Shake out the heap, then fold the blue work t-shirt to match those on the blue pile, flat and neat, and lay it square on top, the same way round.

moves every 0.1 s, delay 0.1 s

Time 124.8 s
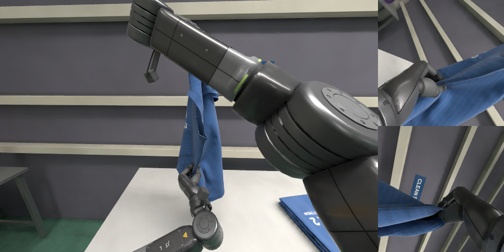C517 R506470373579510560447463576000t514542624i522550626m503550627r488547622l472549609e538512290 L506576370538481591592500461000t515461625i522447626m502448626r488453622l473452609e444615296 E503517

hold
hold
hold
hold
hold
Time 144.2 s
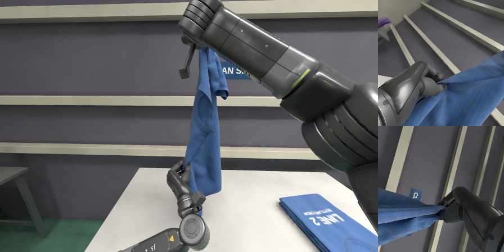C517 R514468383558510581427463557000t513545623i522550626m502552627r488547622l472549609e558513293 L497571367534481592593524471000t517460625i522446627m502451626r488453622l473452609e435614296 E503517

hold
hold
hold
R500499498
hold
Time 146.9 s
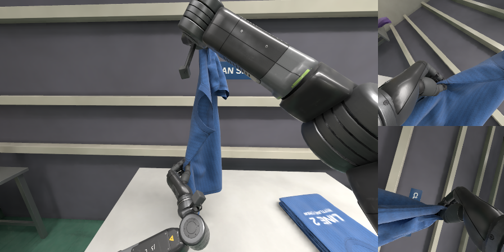C517 R514468383558510581427463557000t513545623i522550626m502552627r488547622l472549609e558513293 L497571367534481592593524471000t517460625i522446627m502451626r488453622l473452609e435614296 E503517

hold
hold
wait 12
Lt504460478i496526488m503510494r500498500l499498500
Lt501479490i498510496m502500497r499493500l499493500
Lt499501497i499497498m501491499r500488500l499488500
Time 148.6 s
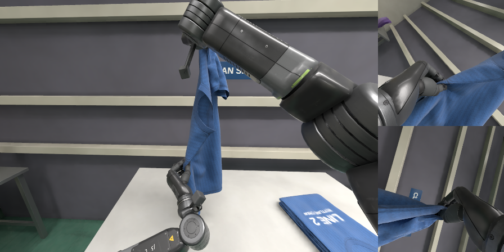C517 R514468383558510581427463557000t513545623i522550626m502552627r488547622l472549609e558513293 L497571367534481592593524471000t518459625i523445627m505449626r487450622l472449609e435614296 E503517

Lt497508499i499491499m499490499r500491500
Lt497510500i499494498m500491500r500492500
Lt498509500r500496500l501495500
Lt500503500i499500499m500499500
Lt500499500i500501500
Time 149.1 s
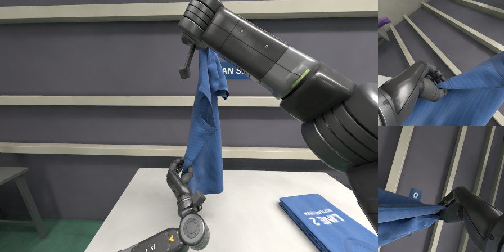C517 R514468383558510581427463557000t513545623i522550626m502552627r488547622l472549609e558513293 L497571367534481592593524471017t515469624i521438625m504438625r487439622l472437609e435614296 E503517

Lt501493499i500502500r500504500l500503500
Lt502484496i500506499m500503499
Lt503478492i499510497m500506498r500503500l500503500
Lt499506502i500499501m500500501r500497500l500497500
Lt499512503i500496501m500498501l500497500
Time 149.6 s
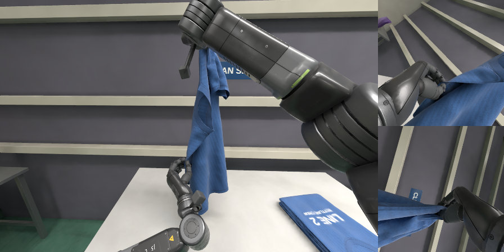C517 R514468383558510581427463557000t513545623i522550626m502552627r488547622l472549609e558513293 L497571367534481592593524471000t516457621i521442625m504442624r487442622l472439609e435614296 E503517

Lt499514504m500497501
Lt500505501
L501499498
Lt500498500i500501500
Lt500499500
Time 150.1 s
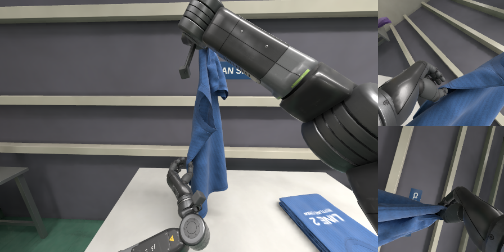C517 R514468383558510581427463557000t513545623i522550626m502552627r488547622l472549609e558513293 L497571367534481592593524471015t515468625i521438625m504439625r487439622l472437609e435614296 E503517

hold
hold
hold
hold
hold
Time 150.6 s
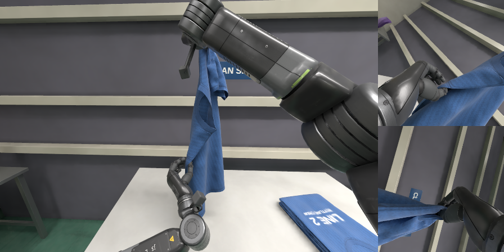C517 R514468383558510581427463557000t513545623i522550626m502552627r488547622l472549609e558513293 L497571367534481592593524471014t515468625i521439625m504439625r487439622l472437609e435614296 E503517

hold
hold
hold
hold
hold
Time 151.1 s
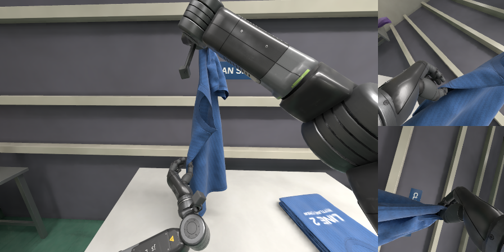C517 R514468383558510581427463557000t513545623i522550626m502552627r488547622l472549609e558513293 L497571367534481592593524471014t515468625i521439625m504439625r487439622l472437609e435614296 E503517

hold
hold
hold
hold
hold
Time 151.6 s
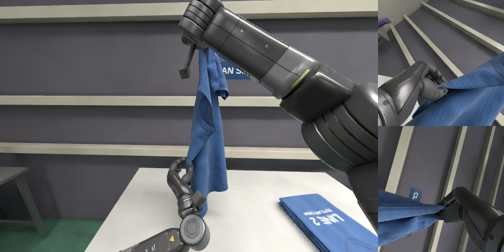C517 R514468383558510581427463557000t513545623i522550626m502552627r488547622l472549609e558513293 L497571367534481592593524471014t515468625i521439625m504439625r487439622l472437609e435614296 E503517

hold
hold
hold
hold
hold
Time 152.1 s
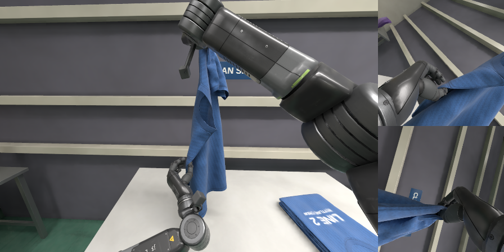C517 R514468383558510581427463557000t513545623i522550626m502552627r488547622l472549609e558513293 L497571367534481592593524471014t515468625i521439625m504439625r487439622l472437609e435614296 E503517

hold
hold
hold
hold
hold
hold
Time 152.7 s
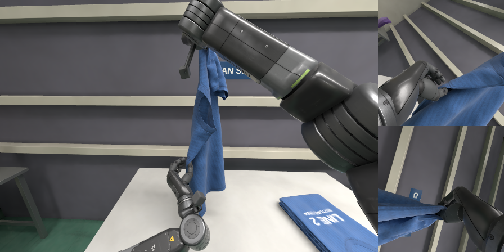C517 R514468383558510581427463557000t513545623i522550626m502552627r488547622l472549609e558513293 L497571367534481592593524471014t515468625i521439625m504439625r487439622l472437609e435614296 E503517

hold
hold
hold
hold
hold
hold
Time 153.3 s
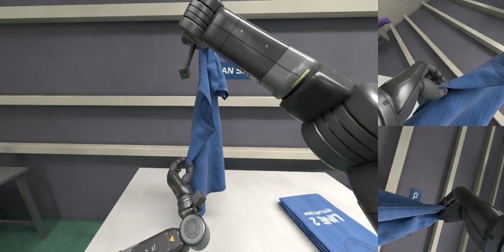C517 R514468383558510581427463557000t513545623i522550626m502552627r488547622l472549609e558513293 L497571367534481592593524471014t515468625i521439625m504439625r487439622l472437609e435614296 E503517

hold
hold
hold
hold
hold
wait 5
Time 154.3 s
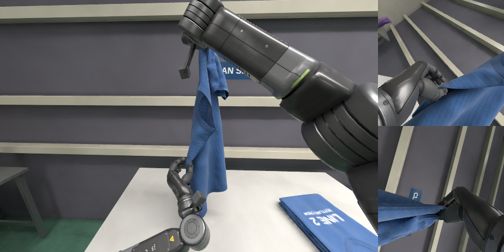C517 R514468383558510581427463557000t513545623i522550626m502552627r488547622l472549609e558513293 L497571367534481592593524471014t515468625i521439625m504439625r487439622l472437609e435614296 E503517

Lt500496500i500502500m500503500r500503500l500504500
Lt500494500i500504500m500505500r500505500l500506500
Lt500494500i500505500m500505500r500506500l500506500
Lt500494500i500505500m500505500r500506500l500506500
Lt500495500i500505500m500505500r500506500l500506500
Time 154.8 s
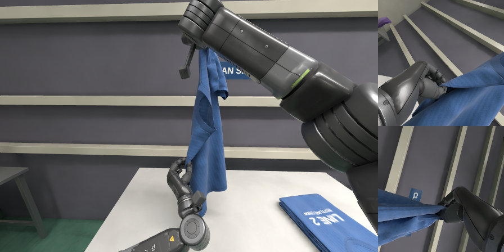C517 R514468383558510581427463557000t513545623i522550626m502552627r488547622l472549609e558513293 L497571367534481592593524471003t515462625i521444625m504444625r487444622l472443610e435614296 E503517

Lt500494500i500505500m500505500r500506500l500506500
Lt500493499i500506499m500506499r500506500l501505500
Lt500493499i500508498m500507499
Lt500489496m500504498
Lt502472488i498516494m501508495
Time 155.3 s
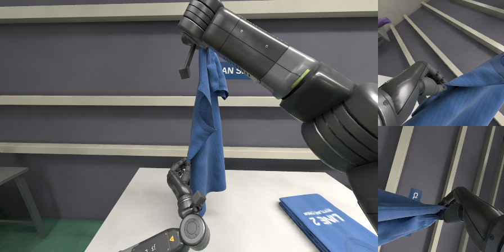C517 R514468383558510581427463557000t513545623i522550626m502552627r488547622l472549609e558513293 L497571367534481592593524471000t516461626i522447626m504449627r487453622l473451610e435614296 E503517

Lt505457477i497523489m501511493
Lt506454473i497526487m501513493
hold
hold
hold
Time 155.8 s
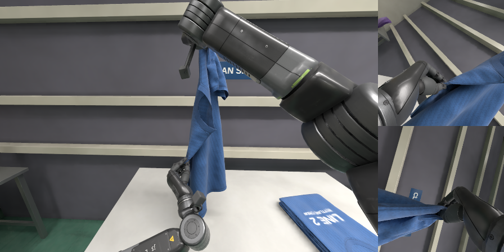C517 R514468383558510581427463557000t513545623i522550626m502552627r488547622l472549609e558513293 L497571367534481592593524471000t516456625i523446627m507448626r487453622l473451610e435614296 E503517

hold
hold
hold
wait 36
R501498498501500501500 L498497499500500501500
R508498495501498506500 L489486500500500507500
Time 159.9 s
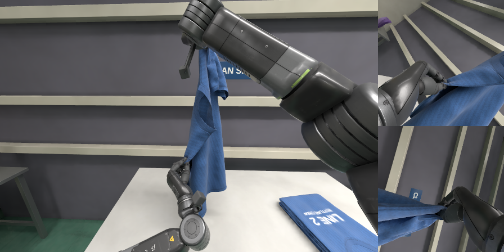C517 R514468383558510581427463557000t513545623i522550626m502552627r488547622l472549609e558513293 L497571367534481592593524471000t516456625i523446627m507448626r487453622l473451610e434614296 E503517

R515499492501496511500 L478474501500500513500
R519499491501495513500 L473469501499500516500e463479506
R519499491501495514500 L472468501499500517500e461476506
R518499492501496514500 L473469501500500517500e463475503
R517499492501496514500 L473470502500500516500e464474500
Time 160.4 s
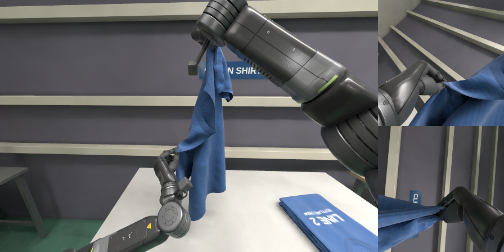C517 R522468380549520585432447551000t513545623i522550626m502552627r488547622l472549609e571516294 L485558368538491592583546470000t516456625i523446627m507448626r487453622l473451610e416603299 E503517

R518499491501495514500 L472468502500500516500e464472498
R519500491500495513500 L474468501499500516500e465472496
R520499491501496513500 L479466500499500516500e471470497
R519499491501497512500 L484463499500500515500e477469498
R520500491501496512500 L485461499500500514500e480468498
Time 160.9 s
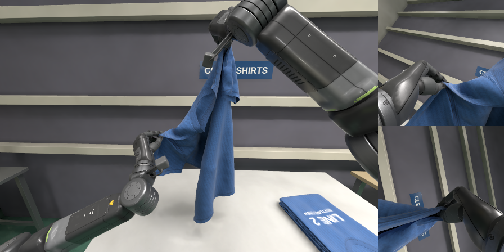C517 R531469376535529589444430545000t513545623i522550626m502552627r488547622l472549609e582522294 L471541370539504592566569469000t516455625i523446627m507447626r487453622l473451610e400587297 E503517

R519499491501496512500 L486461499500500514500e482468497
R519499491501496512500 L485460499499499514500e483467496
R518499491500496512500 L485461499499500514500e484469494
R519499491500496512500 L486461499500500514500e486468493
R519500491501496512500 L486462499500500514500
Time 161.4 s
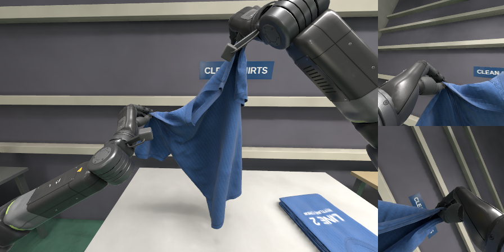C517 R540469372521535591458419541000t513545623i522550626m502552627r488547622l472549609e592528293 L463521370536515592546583468000t516455625i523446627m507447626r487453622l473451610e390570295 E503517

R519500491501496512500 L486460499500500514500
R519500492501497511500e515510495 L486462500499500514500
R517499492501497511500 L489460499500500513500
R516499493500496511500 L493459498500500513500
R514499494500496511500 L497459498500500513500e502468497
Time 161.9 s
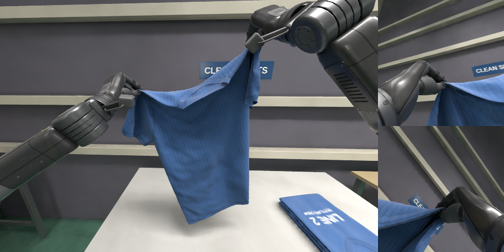C517 R549470368507536593474411537000t513545623i522550626m502552627r488547622l472549609e600534291 L456500371531524592523592468000t516455625i523446627m507447626r487453622l473451610e387554291 E503517

R514499495501497511500 L498459499500500513500e504467497
R514499495501497511500 L498458498500500512500e507467498
R514499495501497510500 L498459498499500512500
R514499495501496510500 L498458498500499512500
R513499495501497510500 L498461498500499512500
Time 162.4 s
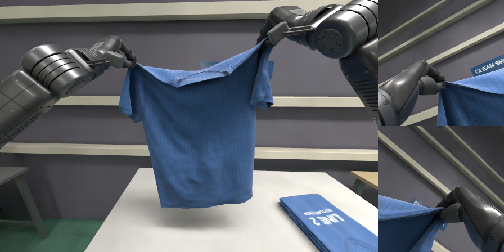C517 R556470367493535593489407534000t512545623i522550626m502552627r488547622l472549609e605539290 L454479371524532591501594466000t516455625i523446627m507447627r487453622l473451610e391537290 E503517

R508499496500498506500 L499476498500500508500
R502499498500499502500 L499491498
hold
hold
hold
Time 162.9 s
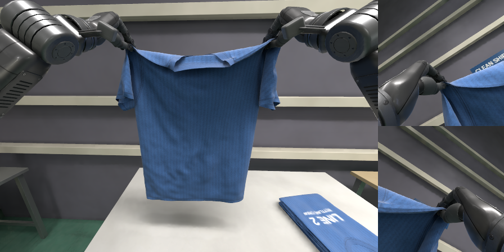C517 R558470366488534593495406534000t512545623i522550626m502552627r488547622l472549609e605541290 L454471371521535591492594466000t516455625i523447627m507447626r487453622l473451610e393532290 E503517

hold
R502498497 L501498498
hold
hold
R500499498
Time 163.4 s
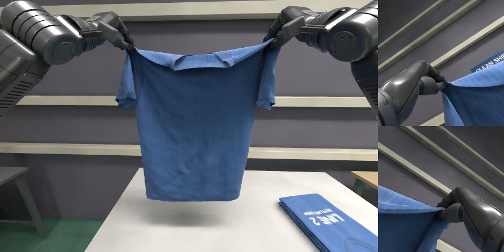C517 R559470366488534593495406534000t512545623i522550626m502552627r488547622l472549609e606541290 L454471371521535592492594466000t516455625i523446627m507447626r487453622l473451610e393532290 E503517

hold
hold
hold
hold
hold
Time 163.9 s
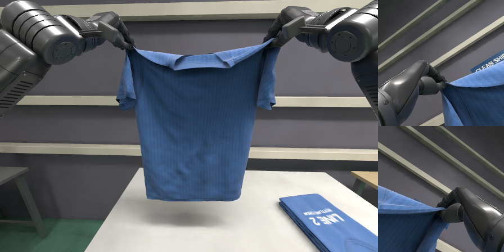C517 R558470366488534593495406534000t512545623i522550626m502552627r488547622l472549609e606541290 L454471371521535592492594466000t516455624i523446627m507448626r487453622l473451610e393532290 E503517

hold
hold
hold
hold
hold
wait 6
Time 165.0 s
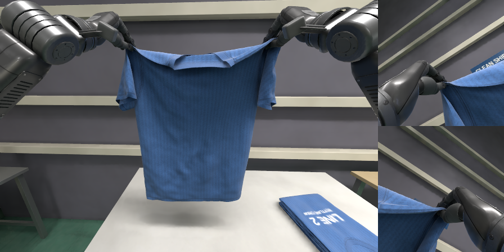C517 R558470366488534593495406534000t512545623i522550626m502552627r488547622l472549609e606541290 L454471371521534592492594466000t516455624i523446627m507448626r487453622l473451610e393532290 E503517

hold
hold
hold
hold
hold
hold
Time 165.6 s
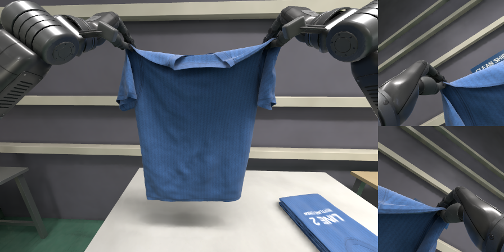C517 R558470366488534593495406534000t512545623i522550626m502552627r488547622l472549609e606541290 L454471371521535592492594466000t517455624i523446627m507448626r487453622l473451610e393532290 E503517

hold
hold
hold
hold
hold
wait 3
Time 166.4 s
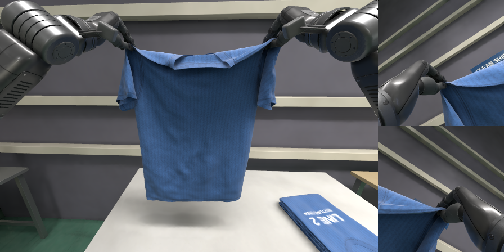C517 R558470366488534593495406534000t512545623i522550626m502552627r488547622l472549609e606541290 L454471371521534592492594466000t517455625i523445627m507448626r487453622l473451610e393532290 E503517

hold
hold
hold
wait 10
E500501
E499515
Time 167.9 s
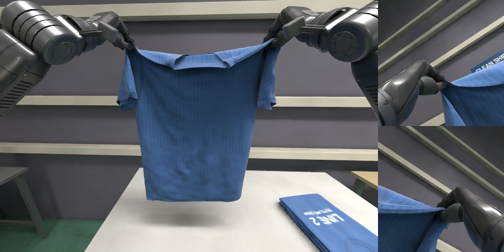C517 R558470366488534593495406534000t512545623i522550626m502552627r488547622l472549609e606541290 L454471371521534592492594466000t517455625i523445627m507449626r487453622l473451610e393532290 E503517

E498542
E496576
E494607
E492627
E492632
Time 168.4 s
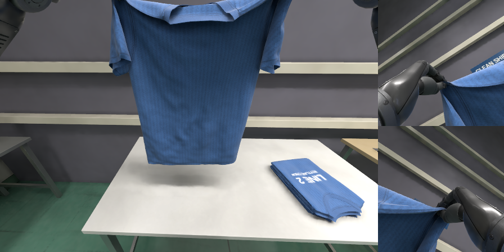C536 R556463369487534593495406534000t512545623i522550626m502552627r488547622l472549609e604533294 L451463372519535592493594466000t517455625i523445627m507449626r487453622l473451610e392525290 E502536

E493621
E495595
E497559
hold
hold
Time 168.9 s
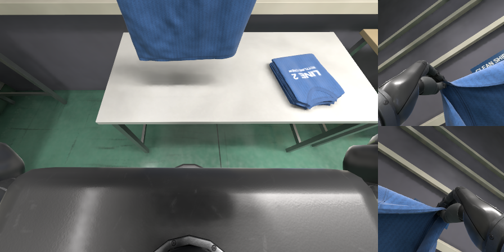C567 R551453379484534593494406534000t512545623i522550626m502552627r488547622l472549609e602524306 L446454379516535592494594466000t517455625i523445627m507449626r487453622l473451610e390515295 E500567

hold
hold
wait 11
E500486
E500459
E500428
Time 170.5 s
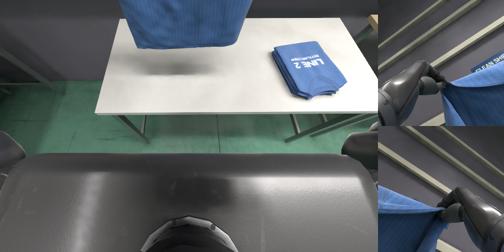C566 R551453379484534593494406534000t512545623i522550626m502552627r488547622l472549609e602524306 L446454379516535592494594466000t517455625i523445627m507449626r487453622l473451610e390515295 E500567

E500410
E500413
E500437
hold
hold
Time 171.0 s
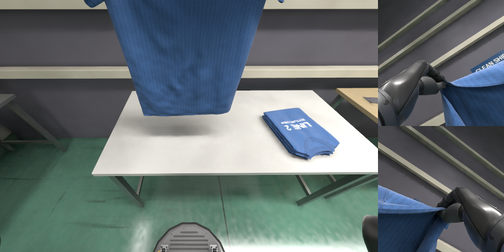C543 R551460372484534593494406534000t512545623i522550626m502552627r488547622l472549609e602530299 L446460372516535592494594466000t517455625i523445627m507449626r487453622l473451610e390522288 E500544

hold
hold
hold
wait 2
B499500500
B492498500
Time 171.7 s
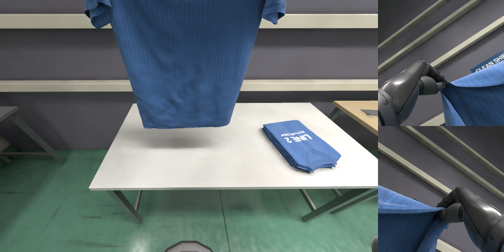C542 R551461372484534593494406534000t512545623i522550626m502552627r488547622l472549609e602531298 L446461372516535592494594466000t517455625i523445627m507449626r487453622l473451610e390523288 E500542

B480495500
B467491501
B456488501
B448486501
B443485501
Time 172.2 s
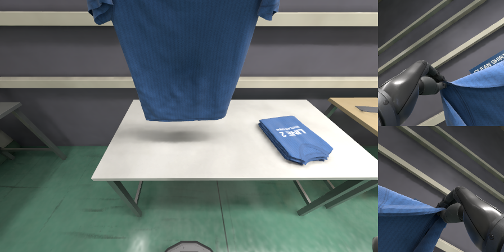C542 R552460370484534593494406533000t512545623i522550626m502552627r488547622l472549609e603531297 L446461370516534593494594466000t517455625i523445627m507449626r487453622l473451610e390522286 E500542

B442485501
B444486501
B451487501
B459489501
B470492500
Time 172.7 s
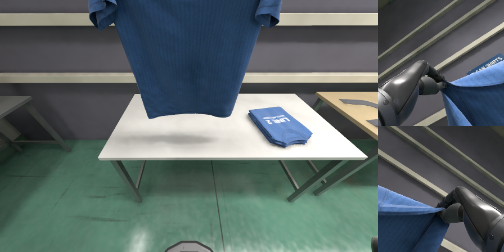C541 R551460372484534593494406533000t512545623i522550626m502552627r488547622l472549609e602531300 L446461372516534593494594466000t517455625i523445627m507449626r487453622l473451610e390523290 E500542

B482496500
hold
hold
hold
R499499500
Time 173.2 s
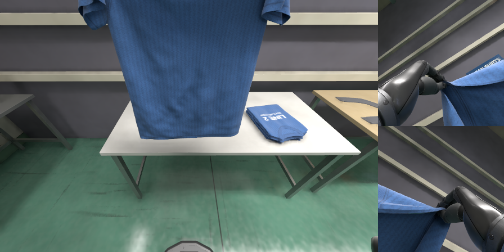C542 R551461372484534592494406534000t512545623i522550626m502552627r488547622l472549609e602531298 L446462372516535592494594466000t517455625i523445627m507449626r487453622l473451610e390523288 E500542

hold
hold
hold
hold
hold
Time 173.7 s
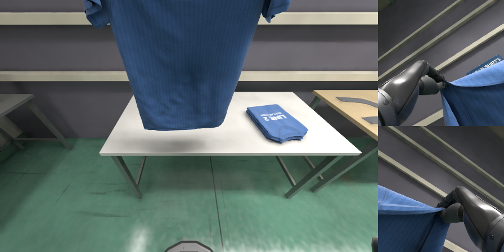C541 R551460372484534593494406533000t512545623i522550626m502552627r488547622l472549609e602531299 L446461371516534593494594466000t517455625i523445627m507449626r487453622l473451610e390523288 E500542

hold
R500498498 L500499498
hold
L500497496
hold
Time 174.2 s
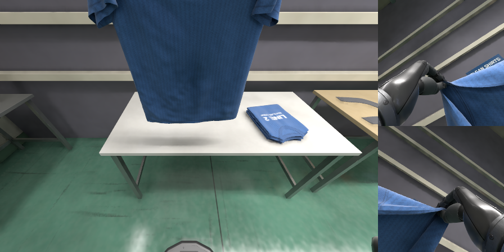C541 R551460372484534593494406533000t512545623i522550626m502552627r488547622l472549609e602531298 L446461371516534593494594466000t517455625i523445627m507449626r487453622l473451610e390523288 E500542

hold
hold
hold
hold
hold
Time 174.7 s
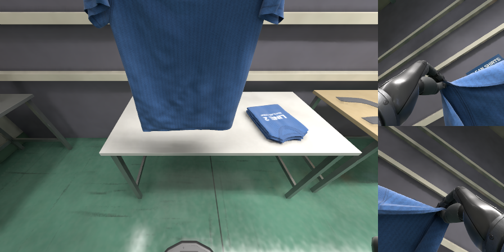C542 R551460372484534593494406534000t512545623i522550626m502552627r488547622l472549609e602531298 L446461372516535592494594466000t517455625i523445627m507449626r487453622l473451610e390523288 E500542

hold
hold
hold
hold
hold
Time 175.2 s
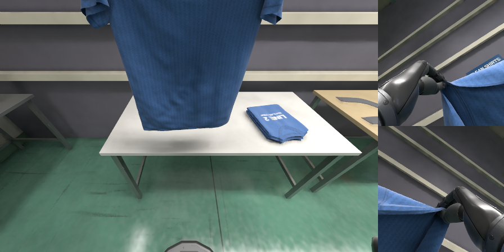C541 R551460372484534593494406533000t512545623i522550626m502552627r488547622l472549609e602531298 L446461372516534592494594466000t517455625i523445627m507449626r487453622l473451610e390523288 E500542

hold
hold
hold
hold
hold
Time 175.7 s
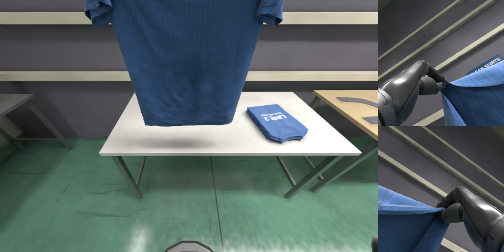C541 R551460372484534593494406534000t512545623i522550626m502552627r488547622l472549609e602531298 L446461372516535592494594466000t517455625i523445627m507449626r487453622l473451610e390523288 E500542

hold
hold
hold
hold
hold
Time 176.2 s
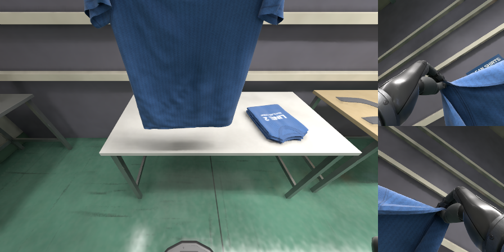C541 R551460372484534593494406534000t512545623i522550626m502552627r488547622l472549609e602531298 L446461372516535592494594466000t517455625i523445627m507449626r487453622l473451610e390523288 E500542

hold
hold
hold
hold
hold
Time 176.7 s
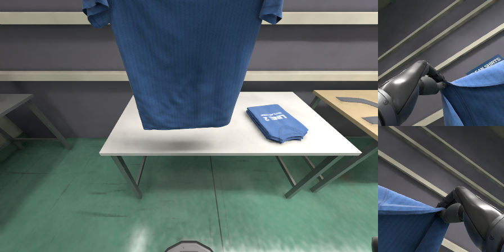C541 R551460372484534593494406534000t512545623i522550626m502552627r488547622l472549609e602531298 L446461372516535592494594466000t517455625i523445627m507449626r487453622l473451610e390523288 E500542

hold
hold
hold
hold
hold
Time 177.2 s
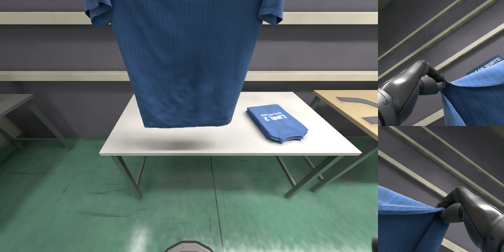C541 R551460372484534593494406534000t512545623i522550626m502552627r488547622l472549609e602531298 L446461372516535592494594466000t517455625i523445627m507449626r487453622l473451610e390523288 E500542

hold
hold
hold
hold
hold
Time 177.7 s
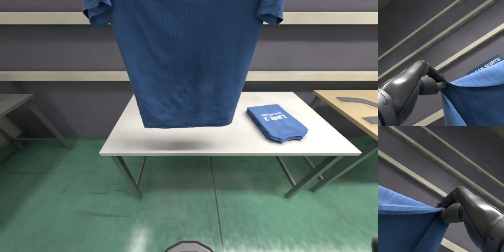C541 R551460372484534593494406534000t512545623i522550626m502552627r488547622l472549609e602531298 L446461372516535592494594466000t517455625i523445627m507449626r487453622l473451610e390523288 E500542

hold
hold
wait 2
R501513490498500500500 L500513491499500500500
R501528483497500500500 L499527483497500500500
R501533479496500500500 L499532480496501501500
